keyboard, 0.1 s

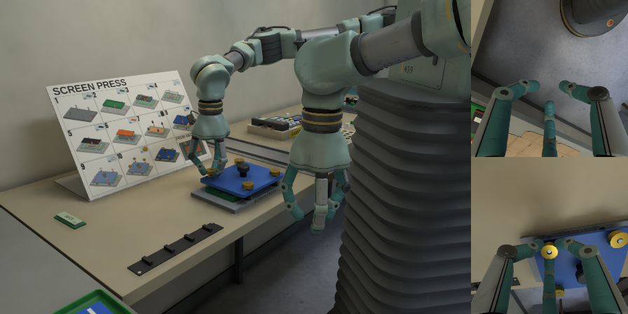R -60 370 933, 0 100 0, 99 0 16, 21, tips 0 -19 146, 16 8 147, -17 9 146. L 130 307 571, 0 100 0, 90 0 44, 36, tips 0 26 146, 23 -13 147, -23 -13 147. Base. Camera 1229, 0 34 94, 100 0 0

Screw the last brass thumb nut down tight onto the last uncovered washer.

R> e12 x15
